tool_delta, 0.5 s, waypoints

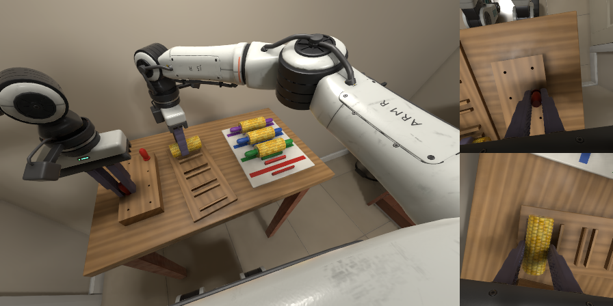R -160 383 366, 0 100 0, 49 0 -87, 42. L -270 370 202, 0 100 0, -93 0 -37, 17. Base. Head -16 49. Camera 422, 0 75 66, 100 0 0

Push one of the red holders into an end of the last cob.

R499502456503489503497 L500500500501500500483 B500500500
